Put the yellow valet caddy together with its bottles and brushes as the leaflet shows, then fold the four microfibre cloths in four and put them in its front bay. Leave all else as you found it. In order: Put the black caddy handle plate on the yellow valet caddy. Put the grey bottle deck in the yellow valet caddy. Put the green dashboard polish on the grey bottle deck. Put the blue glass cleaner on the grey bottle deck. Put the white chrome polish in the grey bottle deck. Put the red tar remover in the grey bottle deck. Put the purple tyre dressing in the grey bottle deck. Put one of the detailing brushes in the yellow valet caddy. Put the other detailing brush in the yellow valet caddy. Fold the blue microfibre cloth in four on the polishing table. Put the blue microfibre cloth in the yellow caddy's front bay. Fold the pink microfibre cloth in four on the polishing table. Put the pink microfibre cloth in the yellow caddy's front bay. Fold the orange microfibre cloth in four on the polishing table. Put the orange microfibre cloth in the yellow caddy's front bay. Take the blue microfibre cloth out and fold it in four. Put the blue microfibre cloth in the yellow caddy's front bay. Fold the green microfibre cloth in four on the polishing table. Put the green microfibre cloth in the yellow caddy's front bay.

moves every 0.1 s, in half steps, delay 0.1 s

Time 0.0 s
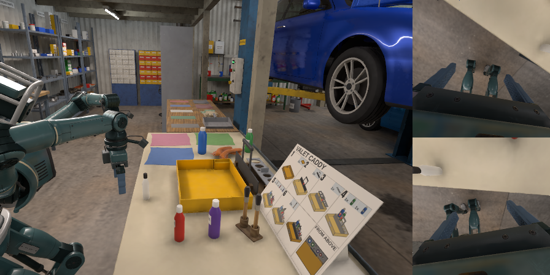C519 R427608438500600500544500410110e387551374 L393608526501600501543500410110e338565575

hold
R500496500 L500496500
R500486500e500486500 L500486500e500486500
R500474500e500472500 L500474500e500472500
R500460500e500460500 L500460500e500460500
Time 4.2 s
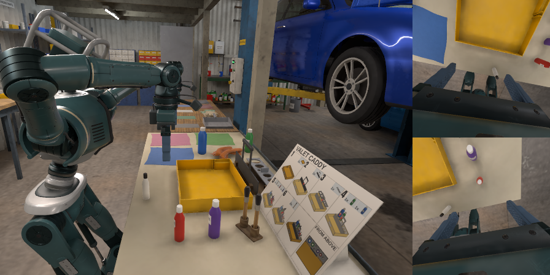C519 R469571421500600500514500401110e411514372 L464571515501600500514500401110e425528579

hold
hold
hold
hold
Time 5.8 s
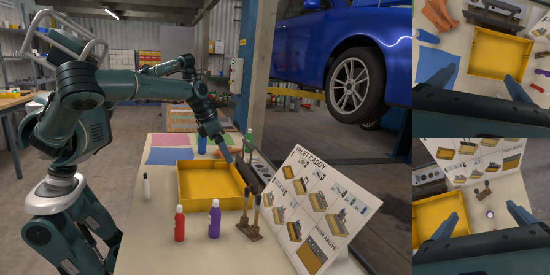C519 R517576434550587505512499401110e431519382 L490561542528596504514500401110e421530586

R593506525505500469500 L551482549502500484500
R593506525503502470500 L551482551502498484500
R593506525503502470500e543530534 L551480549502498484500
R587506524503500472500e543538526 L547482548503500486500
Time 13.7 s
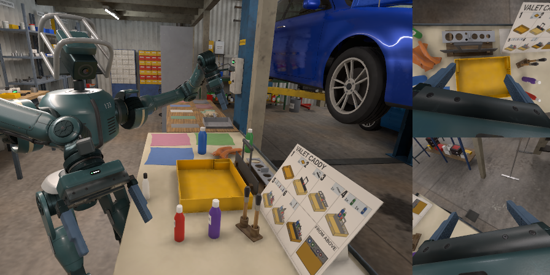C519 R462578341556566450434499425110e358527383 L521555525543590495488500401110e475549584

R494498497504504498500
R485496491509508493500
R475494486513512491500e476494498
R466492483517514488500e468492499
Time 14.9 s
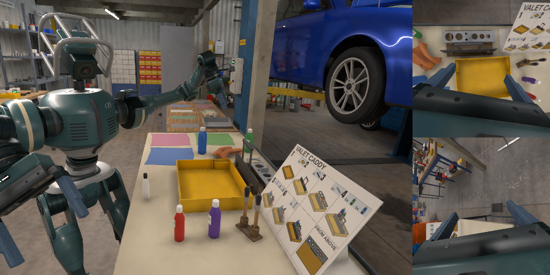C519 R436574332564567461423560477110e334526382 L521555525543590495488500401110e475549584

R434494498572544449500e414530504
R438496504575544447500e414540506
R443496509583544442500e414552508
R451498517591542437500e421564510
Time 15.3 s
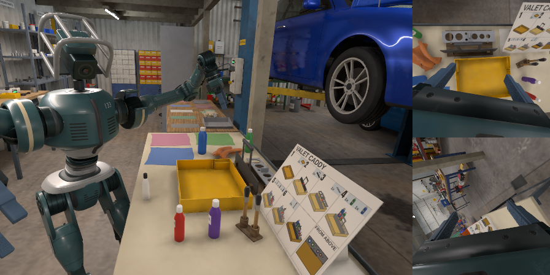C519 R422572332577557472453581536110e316532383 L521555525543590495488500401110e475549584

R464496523598540434500e427574511
R475496531606536434500e437586510
R485492536612528431500e449598509
R495492535610522433500e465596509
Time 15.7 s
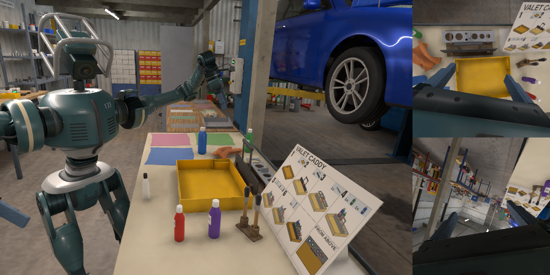C519 R415571338593533481503542591110e301547385 L521555525543590495488500401110e475549584

R502492526601516442500e480588506
R510490519590508449500e494578503 Le502500500
R518492516586504452500e506576499
R532494523588500454500e520574494
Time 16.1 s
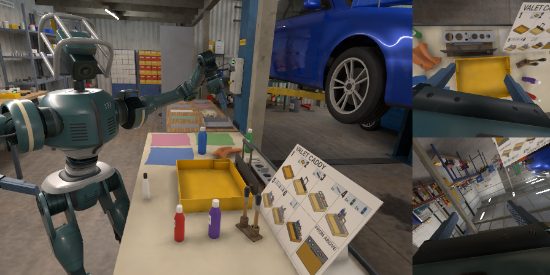C519 R416569342599504485516468593110e295566387 L521555525543590495488500401110e475549584

R545496530590494457500e529570491
R558496539589486461500e543566486
R569494552589480467500e553562485
R580492565588474474500e563552482
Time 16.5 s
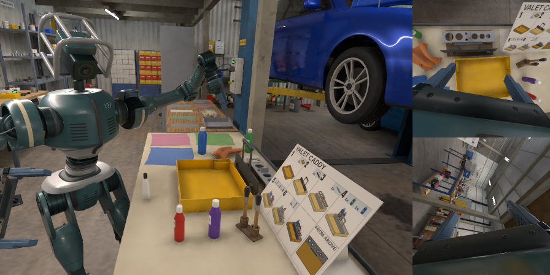C519 R426568349598483486493416554110e301581385 L521555525543590495488500401110e475549584

R588490580584470480500e570540479
R591488596579464487500e576528479
R593486612576460493500e582518478
R592486622572458501500e586508480
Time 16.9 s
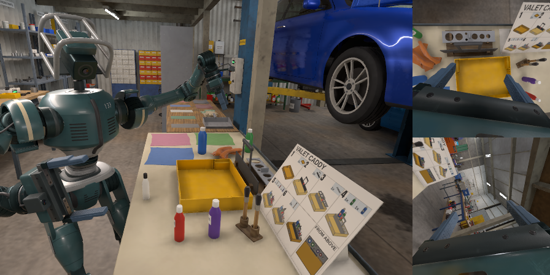C519 R445566367597475497475403493110e316590381 L521555525543590495488500401110e475549584

R595496614572460513500
R600506605571462525500
R600516605567464534500
R591516612560466541500e604472492
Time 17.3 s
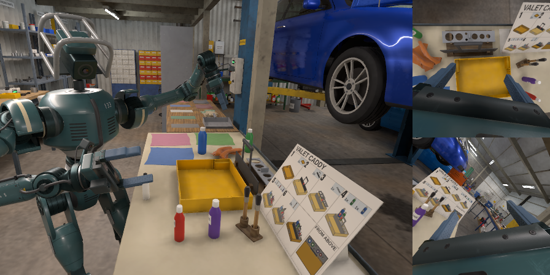C519 R465565390598484514495420441110e336590377 L521555525543590495488500401110e475549584

R578518621550468543500e598462497
R564518625543472546500e593452501
R550520622535476547500e589446508
R537522615527478548500e582446512
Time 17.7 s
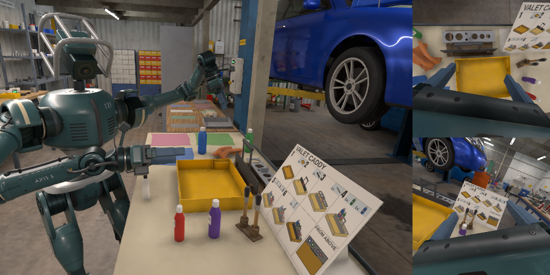C519 R481569416594506533532450420110e357583376 L521555525543590495488500401110e475549584

R524524610520482546500e572446515
R513524599514486545500e564444518
R506526590510488543500e558444521
R501526576506492540500e550446521
